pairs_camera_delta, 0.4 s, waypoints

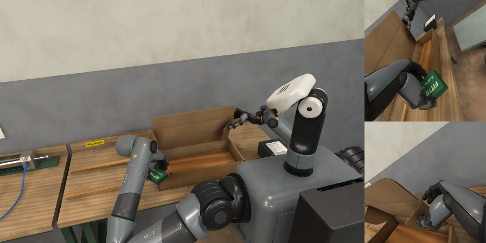R 216 5 1208, -86 50 6, -28 -59 76, 46, tips 16 16 124, 26 78 125, 6 78 125, -15 78 121. L -106 205 1033, -7 79 61, -72 38 -57, 55, tips 17 -6 124, 26 -78 125, 6 -77 125, -15 -73 120. Base. Camera 1688, -5 -87 -50

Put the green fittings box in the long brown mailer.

R: position x=-1 y=+0 z=+0 rotation rx=+0.0 ry=+0.3 rz=+0.0 grip=-2 thumb thumb_x=+2 thumb_y=+2 thumb_z=-1 index index_x=+0 index_y=+0 index_z=+0 middle middle_x=+0 middle_y=+0 middle_z=+0 ring ring_x=+0 ring_y=+0 ring_z=+0 | L: position x=+48 y=-14 z=+25 rotation rx=+0.2 ry=+0.7 rz=-0.1 grip=-15 thumb thumb_x=+1 thumb_y=-13 thumb_z=+0 index index_x=-1 index_y=+7 index_z=+0 middle middle_x=+0 middle_y=+6 middle_z=-1 ring ring_x=+0 ring_y=+0 ring_z=+0 | base forward=+0 left=+0 turn_left=+0.0
